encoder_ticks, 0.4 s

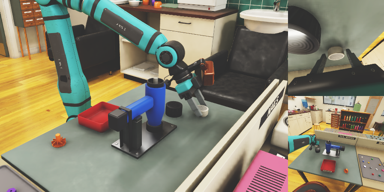R joints -6 -15 131 0 30 0, 587 59 23, 56 6 -83, -11 99 0, 64. Camera 870 -783 477, -48 77 -42, 85 53 1
1975,1876,3536,2047,2388,2047,64

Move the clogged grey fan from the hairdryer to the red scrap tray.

1986,1826,3496,2035,2480,2068,29
